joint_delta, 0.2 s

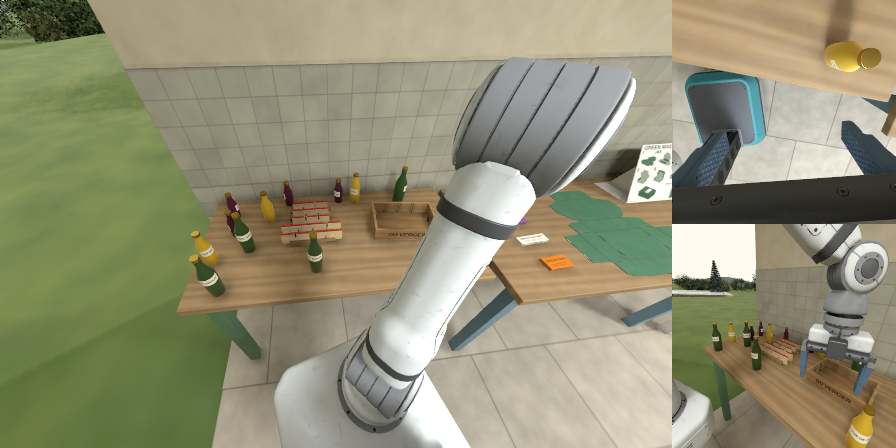R joints 63 13 116 0 52 -63, 260 -391 264, 0 0 -100, 0 -100 0, 110. Torso joints 536. Base. Camera -2 119 770, 65 -27 -71, -39 -92 0

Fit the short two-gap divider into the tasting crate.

R500502498500501500500 B542498467
